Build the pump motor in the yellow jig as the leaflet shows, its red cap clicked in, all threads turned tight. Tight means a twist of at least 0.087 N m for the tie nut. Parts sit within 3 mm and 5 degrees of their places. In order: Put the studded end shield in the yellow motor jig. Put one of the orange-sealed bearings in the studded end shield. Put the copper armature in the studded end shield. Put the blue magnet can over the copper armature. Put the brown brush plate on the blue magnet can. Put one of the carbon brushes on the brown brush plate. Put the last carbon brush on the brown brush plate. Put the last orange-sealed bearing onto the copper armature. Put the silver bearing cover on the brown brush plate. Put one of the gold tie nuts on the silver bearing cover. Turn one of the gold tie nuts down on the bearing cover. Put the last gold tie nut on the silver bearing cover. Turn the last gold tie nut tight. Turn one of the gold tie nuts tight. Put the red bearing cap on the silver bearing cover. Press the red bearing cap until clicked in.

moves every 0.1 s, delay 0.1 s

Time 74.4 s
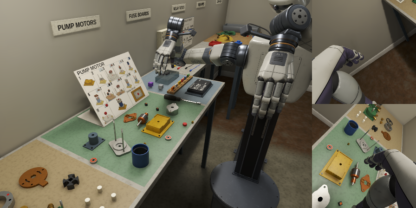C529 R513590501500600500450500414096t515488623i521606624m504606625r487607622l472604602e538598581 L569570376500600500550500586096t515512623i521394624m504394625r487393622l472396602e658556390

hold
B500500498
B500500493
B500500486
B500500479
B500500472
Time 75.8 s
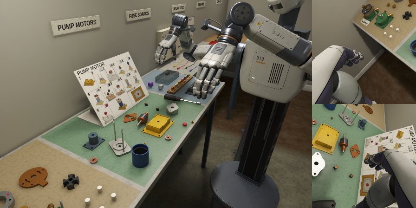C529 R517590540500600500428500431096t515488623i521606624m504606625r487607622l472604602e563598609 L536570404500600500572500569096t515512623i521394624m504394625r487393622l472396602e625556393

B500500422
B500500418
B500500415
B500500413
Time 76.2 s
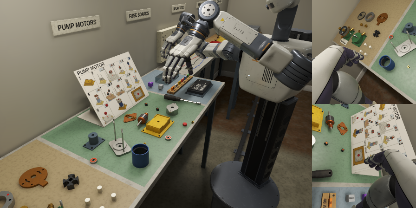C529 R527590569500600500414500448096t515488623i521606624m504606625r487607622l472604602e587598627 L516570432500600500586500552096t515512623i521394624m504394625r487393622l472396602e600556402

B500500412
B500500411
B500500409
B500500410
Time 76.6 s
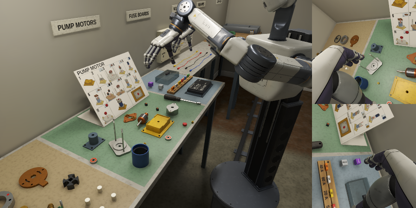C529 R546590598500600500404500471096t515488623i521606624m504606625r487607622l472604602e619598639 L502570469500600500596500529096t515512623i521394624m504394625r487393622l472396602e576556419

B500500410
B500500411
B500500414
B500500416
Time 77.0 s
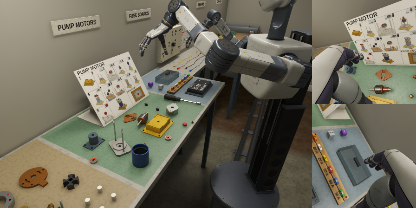C529 R573590623500600500400500496096t515488623i521606624m504606625r487607622l472604602e653598644 L497570509500600500600500504096t515512623i521394624m504394625r487393622l472396602e556556441

B500500419
B500500422
B500500426
B500500431
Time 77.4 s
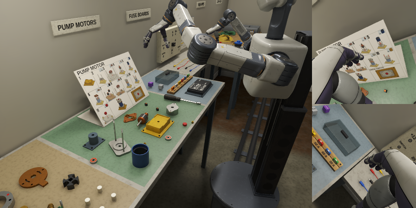C529 R601590638500600500402500519096t515488623i521606624m504606625r487607622l472604602e684598640 L501570544500600500598500481096t515512623i521394624m504394625r487393622l472396602e543556465

B500500437
B500500442
B500500447
B500500454
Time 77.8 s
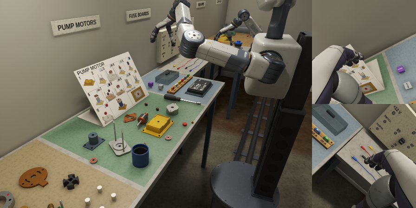C529 R626590645500600500407500537096t515488623i521606624m504606625r487607622l472604602e708598632 L510570572500600500593500463096t515512623i521394624m504394625r487393622l472396602e537556486

B500500460
B500500467
B500500474
B500500481
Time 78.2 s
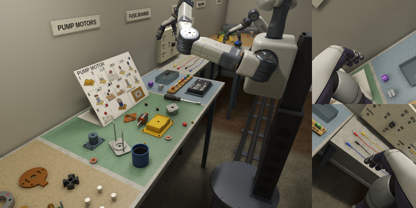C529 R642590647500600500412500548096t515488623i521606624m504606625r487607622l472604602e723598624 L519570588500600500588500452096t515512623i521394624m504394625r487393622l472396602e535556500

B500500488
hold
hold
hold
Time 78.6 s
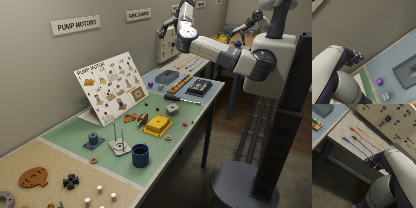C529 R648590648500600500414500551096t515488623i521606624m504606625r487607622l472604602e727598622 L522570593500600500586500449096t515512623i521394624m504394625r487393622l472396602e535556505

hold
hold
hold
Lm500502500
Li498500500m500519499r500511501l500502501
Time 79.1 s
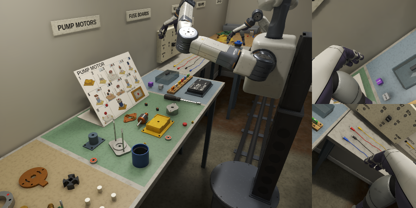C529 R648590648500600500414500551096t515488623i521606624m504606625r487607622l472604602e727598622 L522570593500600500586500449096t515512623i521394624m504394625r487393622l472396602e535556505

Li496500500m500544485r500542494l502524507
Li495500500m501556462r502564467l506554496
Lm502543456r503553447l507562468
Li498500500m502520467r502525452l504540454
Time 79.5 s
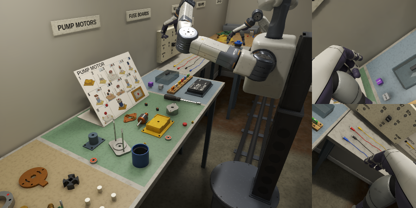C529 R648590648500600500414500551096t515488623i521606624m504606625r487607622l472604602e727598622 L522570593500600500586500449077t515512623i517395624m505446601r488448605l476435606e535556505

Lm501505486l502514464
Lm501502493r500500493
Lm500500495r500500498l501500497
L498503493499501501500l501500498
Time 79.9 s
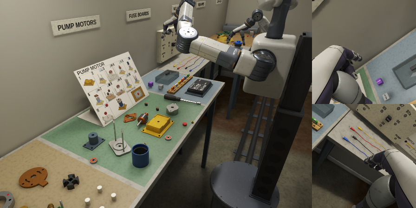C529 R648590648500600500414500551096t515488623i521606624m504606625r487607622l472604602e727598622 L522570593500600500586500449072t515512623i516395624m506457577r490460567l478462564e535556505

L495508481497502502500r500500499l501500498
L490515466495502503500
L487519456494503505500l500500498
L485522450493504505500
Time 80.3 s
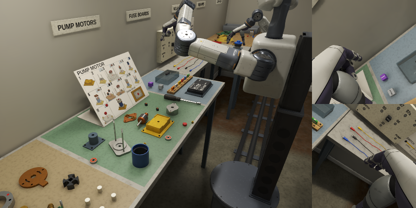C529 R648590648500600500414500551096t515488623i521606624m504606625r487607622l472604602e727598622 L520574585497600496585500447072t515512623i516395624m506457574r490460566l479462562e532558499

L485523448492505506500e485513451
L485524447492505505500l500499499e488512450
L486523448492504505500e491512450
L485524447492504505500e494514451
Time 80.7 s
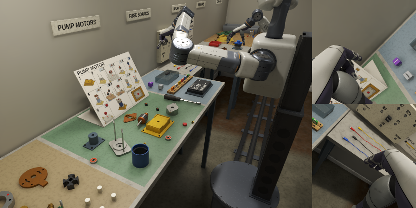C529 R648590648500600500414500551096t515488623i521606624m504606625r487607622l472604602e727598622 L514583565489599487581502442072t515512623i516395624m506457574r490460566l479461560e526563482

L485523447492504506500e497513450
L485524448492504506500e500513450
L486523448492504506500e504510451
L485524448491504505500
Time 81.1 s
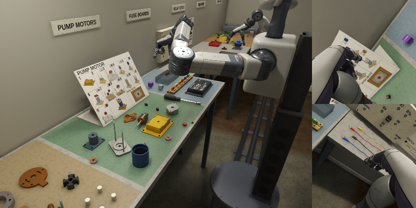C529 R648590648500600500414500551096t515488623i521606624m504606625r487607622l472604602e727597621 L508591545480596478578502437072t515512623i516395624m506457574r490460566l478461560e525568463

L485523447492504505500
L485522448492505505500
L485523447492505506500
L485523447493504507500
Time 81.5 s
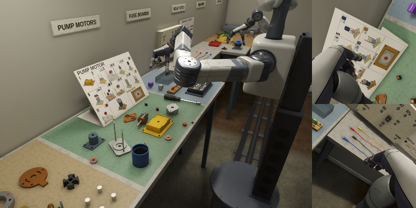C529 R648590648500600500414500551096t515488623i521606624m504606625r487607622l472604602e727598622 L501600525472591470574501433072t515512623i516395624m506457574r490460566l478461560e528573444

L485524447493504507500
L486525447493504507500e527507449
L486524447493504507500
L486523447494504507500
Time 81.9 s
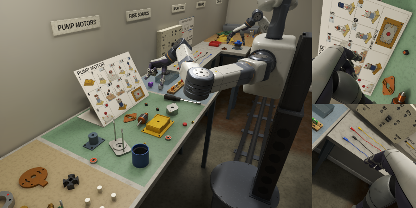C529 R648590648500600500414500551096t515488623i521606624m504606625r487607622l472604602e727598622 L495609504462585464570501429072t515512623i516395624m506457574r490460566l478461560e536577425

L485524446494504507500
L485524447494505507500
L485524447494505507500
L486524448494504507500
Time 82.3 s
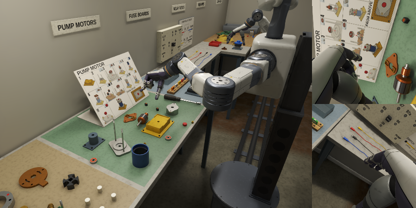C529 R648590648500600500414500551096t515488623i521606624m504606625r487607622l472604602e727598622 L489618484452578460566501425072t515512623i516395624m506457574r490460566l478461560e550578408

L485524446494504507500
L485524446494504508500
L485524447494504508500
L485524447494504508500
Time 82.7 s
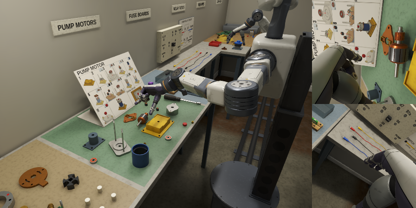C529 R648590648500600500414500551096t515488623i521606624m504606625r487607622l472604602e727598622 L483626464443569457561501421072t515512623i516395624m506457574r490460566l478461560e564577396

L485524447494505507500e526495486
L483523449494504506500
L481521452495504506500
L479517463
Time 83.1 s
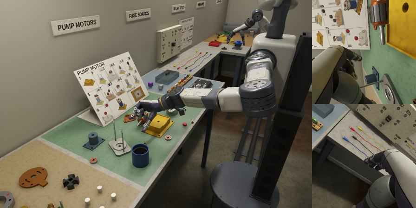C529 R648590648500600500414500551096t515488623i521606624m504606625r487607622l472604602e727598622 L477635444434560455557500418072t515512623i516394624m506457574r490460566l478461560e574575391

L478512474498501502500
L483506487
L491502495
hold
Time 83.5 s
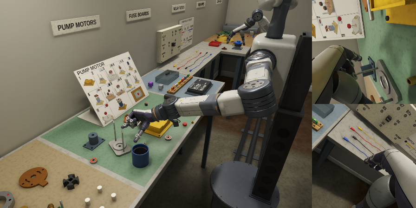C529 R648590648500600500414500551096t515488623i521606624m504606625r487607622l472604602e727598622 L469639435432557454555500417072t515512623i516395624m506457574r490460566l478461560e574575391

hold
hold
L491501496
L482503492500501500500
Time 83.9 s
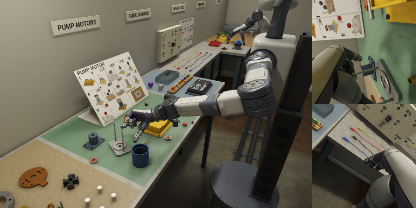C529 R648590648500600500414500551096t515488623i521606624m504606625r487607622l472604602e727598622 L469639435432557454556500417072t515512623i516395624m506457574r490460566l478461560e574575391

L476505489
L476506489
L480505489
L484504491
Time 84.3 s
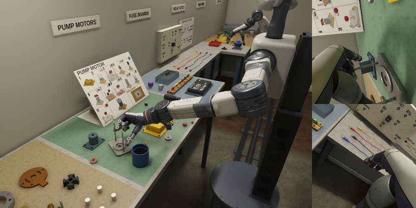C529 R648590648500600500414500551096t515488623i521606624m504606625r487607622l472604602e727598622 L461641431432557455555500416072t515512623i516395624m506457574r490460566l478461560e570576393

L491502494
hold
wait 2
Lt500495501i500504501
hold
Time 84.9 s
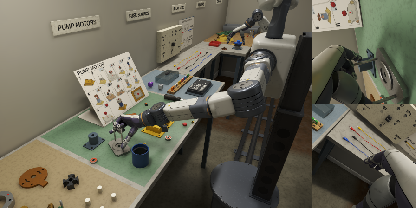C529 R648590648500600500414500551096t515488623i521606624m504606625r487607622l472604602e727598622 L457641429432557455555500416072t515513623i516395624m506457574r490460566l478461560e568577394

Lt500495501i500504501
Lt499498501i499508501
hold
hold
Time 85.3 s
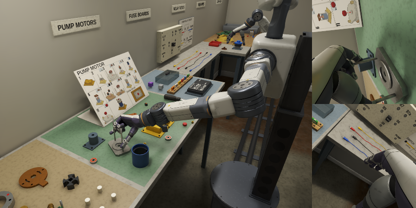C529 R648590648500600500414500551096t515488623i521606624m504606625r487607622l472604602e727598622 L457641429432557455555500416065t515508624i515400625m506457574r490460566l478461560e568577394

Lt500492502
Lt501483503i501510502m500500498r500499498l501500498
Lt501475503i501519502m500500497r500500497l501500497
Lt501476502i501522502m500500497
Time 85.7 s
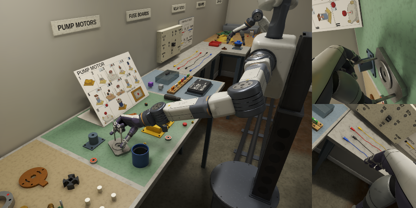C529 R648590648500600500414500551096t515488623i521606624m504606625r487607622l472604602e727598622 L458641429432557455555500416061t515506625i515404625m506457574r490460566l479461560e568577394

L500498500i500523502m500500497r500500497l501500497
L500494500m500500497r500500497
L500489500m500500497l501500498
L500484500t499478502i501521501m500500497r500500497l500500498
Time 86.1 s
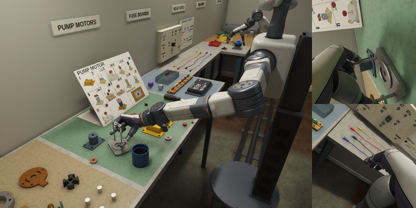C529 R648590648500600500414500551096t515488623i521606624m504606625r487607622l472604602e727598622 L458641429432557455555499416059t516504625i515405626m506456570r490460562l479461556e568576394

L500485500
L500490500m500500497r500499497l500500498
hold
Lt498477502m500500497r500499498l500499498
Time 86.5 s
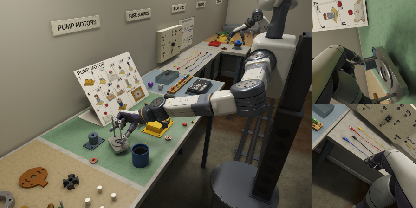C529 R648590648500600500414500551096t515488623i521606624m504606625r487607622l472604602e727598622 L457636429432557455555500416059t516505625i516406626m506456567r490460559l479461554e569576393

L501499500
L502498501
L505493504500504497500m500499499r500499499l500499499
L509487507499508494500
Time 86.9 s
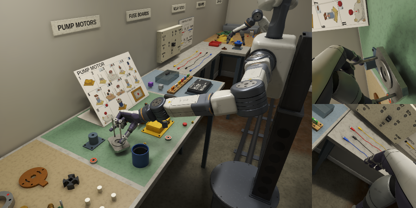C529 R648590648500600500414500551096t515488623i521606624m504606625r487607622l472604602e727598622 L458636429432557455555500416059t516505625i516406626m506456564r490459557l479460552e569575393

L513481510499511492500
L515477514498513491500r499499499l500499499
L517475516498516491500
L520476519497518491500
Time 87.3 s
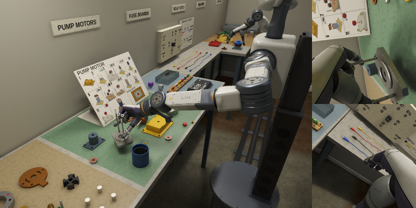C529 R648590648500600500414500551096t515488623i521606624m504606625r487607622l472604602e727598622 L462630432432563462544494411059t515505625i516406626m506455563r490458556l478459551e572572392

L524478522497520492500
L527482525497520493500
L529487526498521495500
L531493528499521497500
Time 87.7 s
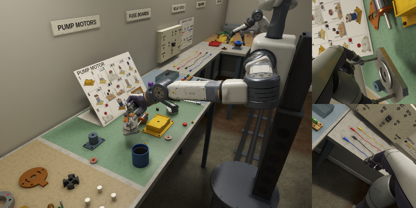C529 R648590648500600500414500551096t515488623i521606624m504606625r487607622l472604602e727598622 L470622441431569476520487403059t515505625i516406626m506455563r490458556l478458551e576568391

L533497528501521500500
L533499528503521502500
L532501527505520503500
L530502526507520505500
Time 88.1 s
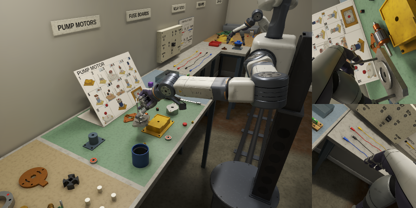C529 R648590648500600500414500551096t515488623i521606624m504606625r487607622l472604602e727598622 L482621452428569496493487401059t515505625i516406626m506455563r490458556l478458551e581567389

L528505525509519505500
L527506523510518506500
L526508522511517505500t500478502r500499500
L525510520512516505500e508523496
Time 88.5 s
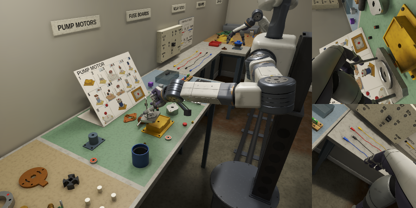C529 R648590648500600500414500551096t515488623i521606624m504606625r487607622l472604602e727598622 L493622462426564521470496405059t515505625i516406626m506455563r490458556l478458551e585571387

Re500501500 L519515515510513504500e505525498
L511521509506508503500e502523500
L504519504e498514501
hold
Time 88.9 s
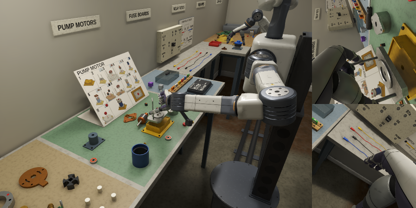C529 R648590648500600500414500551096t515488623i521606624m504606625r487607622l472604602e727598622 L500627469427555541454505411059t516505625i516406626m506455563r490457556l478458551e588579386

hold
L500499500
hold
hold
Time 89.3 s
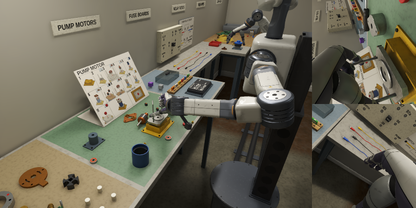C529 R648590648500600500414500551096t515488623i521606624m504606625r487607622l472604602e727598622 L500630470428555541454505412059t516505625i516406626m506455563r490457556l478458551e587581386

L501501499501500500500
L501502499e502505500
L502503499502500502500e506510499
L503502499502500504500e508512499
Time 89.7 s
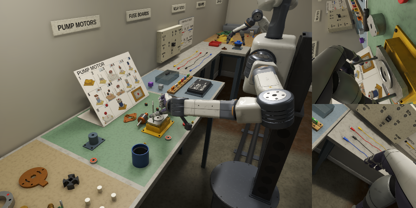C529 R648590648500600500414500551096t515488623i521606624m504606625r487607622l472604602e727598622 L500631469428555542454506412059t516505625i516406626m506455563r490457556l478458551e588581386

L504502498503500505500
L503501498502500504500e510513499
L501501497502500503500
L499501497
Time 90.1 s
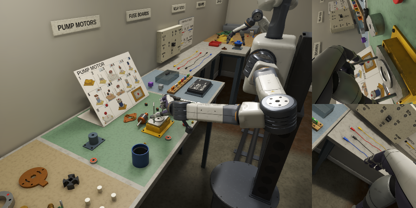C529 R648590648500600500414500551096t515488623i521606624m504606625r487607622l472604602e727598622 L501631469425550543453506412059t516505625i516406626m506455563r490457556l478458551e591586386

L499501498498500501500e502504500
L500501501496500502500e501502500
L502501502496500502500
L502502502496500502500e501501500
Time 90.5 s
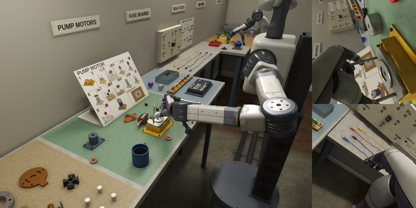C529 R648590648500600500414500551096t515488623i521606624m504606625r487607622l472604602e727598622 L501632468424549543453504412059t516505625i516406626m506455563r490457556l478458551e592588386

L503501501
L503500500
L504499499
L503499499
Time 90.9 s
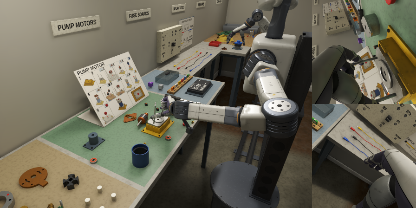C529 R648590648500600500414500551096t515488623i521606624m504606625r487607622l472604602e727598622 L502632469423549541453500412059t516505625i516406626m506455563r490457556l478458551e592589386

L501500500499500498500
L499501501498500496500
L497501502497500495500
L497501502497500496500
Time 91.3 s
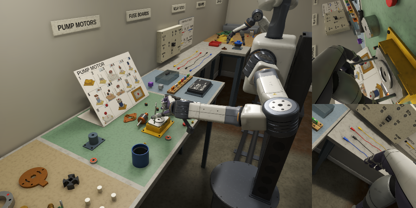C529 R648590648500600500414500551096t515488623i521606624m504606625r487607622l472604602e727598622 L502633469424551540453500412059t516505625i516406626m506455563r490457556l478458551e592588386

hold
hold
Lt499479502i500519501
Lt499490501i500509501
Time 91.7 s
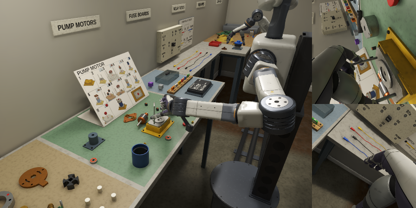C529 R648590648500600500414500551096t515488623i521606624m504606625r487607622l472604602e727598622 L501633469426554539453500412059t516505625i516406626m506455563r490457556l478458551e590586386

Lt500501500i500500501
Lt500502500i500498500
Lt500504499i500497500
L500500500t499504499i500493498m500501503r500502502l500501502
L500501500500500499500t499504499i500491498m500500506r500503504l500501503
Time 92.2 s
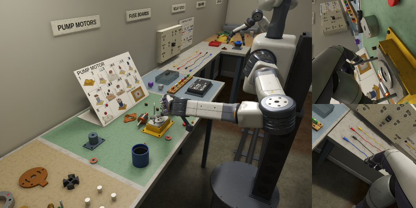C529 R648590648500600500414500551096t515488623i521606624m504606625r487607622l472604602e727598622 L501633469426554539453500412065t516509624i516403626m506455563r490457556l478458551e590586386

Li500492498m500500506r500502506l501502506
Li500497499m500500506l501501503
Lm500500505r500500503
Lm500501504r500500502l500500502
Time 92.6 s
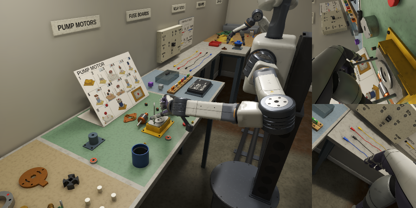C529 R648590648500600500414500551096t515488623i521606624m504606625r487607622l472604602e727598622 L501633469426555539453500412073t515512623i516394624m506456569r490460561l478460555e589586386

Lm500500503r500500502
Lr500500502
Lm500500501r500500502l500500502
Lr500500502
Ll501500501
Ll501500501
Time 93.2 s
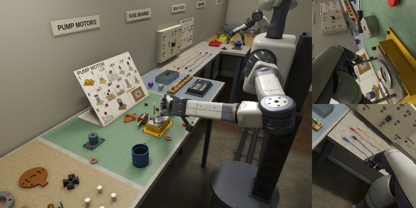C529 R648590648500600500414500551096t515488623i521606624m504606625r487607622l472604602e727598622 L501633469426555539453500412071t515513623i516397625m506456574r490460566l479460559e589586386

hold
Ll500501501
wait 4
L504497498
L510494494
L517491490
L522488487
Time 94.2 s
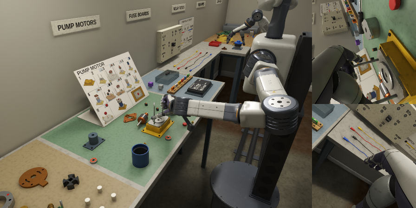C529 R648590648500600500414500551096t515488623i521606624m504606625r487607622l472604602e727598622 L504632468426555539453500412071t515513623i516397625m506456574r490460566l478461560e591586386

L522489488
L518491490
L511495494
L505497497
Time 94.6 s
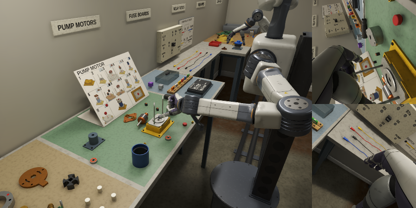C529 R648590648500600500414500551096t515488623i521606624m504606625r487607622l472604602e727598622 L511628464426555539453500412071t515513623i516397625m506456574r490460566l478461560e602586384

hold
hold
L499498500500499500500t500498500i500501500
L500486501500496500500t500488502i500512501
L500471501500492499500t500483501
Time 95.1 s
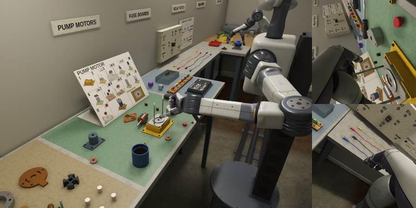C529 R648590648500600500414500551096t515488623i521606624m504606625r487607622l472604602e727598622 L512627463426555538454500411069t515511623i516400625m506456574r490460566l478461560e604586384

L501454502500488499500t499484501i499508499
L501444501499485498500t499488500i499507499
L498438501499483498500t500487500i500510500
L494439499500481497500t500493500i500512500
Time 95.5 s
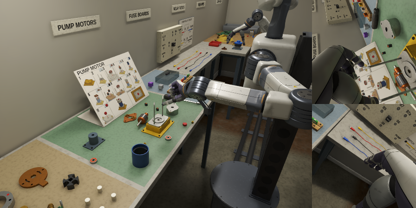C529 R648590648500600500414500551096t515488623i521606624m504606625r487607622l472604602e727598622 L512610463422557526469500405044t515493624i515412625m506456574r490460566l478461560e607579383

L484446492501480497500t500495500i500506500
L474455485501479497500t500497500i500505500e492464504
L462469476501479498500i500503500
L454482471501480498500t500497500
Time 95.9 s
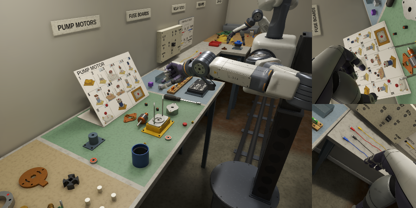C529 R648590648500600500414500551096t515488623i521606624m504606625r487607622l472604602e727598622 L505591458420560505494500400032t515486624i515422626m506456574r490460566l478461560e606566384

L449492468501481498500t500499500i500503500
L448497467500482498500t501492499i501509499m500500498r500500499l501499498
L448500466500482498500t500499500i500500499m500499500r500500501l501500500
L448501465500482498500i500498500m500500501
